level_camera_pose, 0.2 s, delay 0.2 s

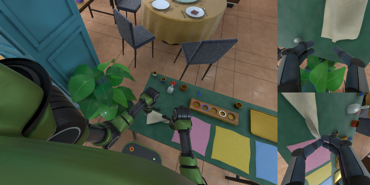R 242 852 247, 19 87 45, 33 -49 81, 0, tips 0 -9 141, 12 2 144, -12 2 145. L 77 912 340, 10 96 25, -36 27 -89, 50, tips 0 34 145, 12 -33 147, -12 -33 146. Base. Head 22 62. Camera 1004, 0 88 47, 100 0 0
R560713312519587545533451581000t500500500i500500500m500500500 L519728335510596525464527411050t500500500i500500500m500500500 B500500500 E500500

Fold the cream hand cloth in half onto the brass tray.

Rt500515493i500488494m500486492 L526740337502600506463506407049t500500501i500501500m500499500
